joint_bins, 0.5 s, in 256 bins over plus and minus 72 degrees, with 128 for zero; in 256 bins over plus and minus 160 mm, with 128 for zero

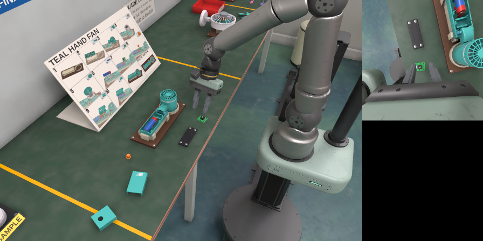R joints 105 2 14 131 25 47 -99, 105 -348 59, 32 -5 -95, -15 -99 0, 34. Torso joints 467. Base. Camera 880 -61 775, -65 -31 -69, -43 90 0

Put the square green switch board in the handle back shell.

131 129 124 135 140 124 112 79 128 128 128 128
